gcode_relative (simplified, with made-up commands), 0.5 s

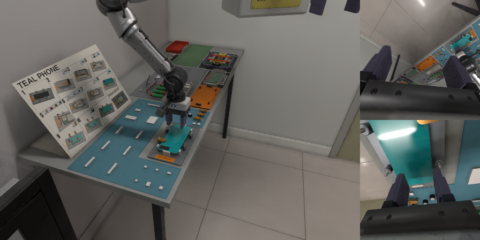R 232 -424 864, 1 0 -100, -56 -83 0, 45. L 444 -66 1290, 0 0 -100, 0 -100 0, 94. Base. Camera 1007 -599 1413, -80 20 -56, 24 97 0

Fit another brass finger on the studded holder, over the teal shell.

T1 G91 G1 X-68.2 Y88.2 Z-0.3 A0.0 B0.4 C0.0 S44.9
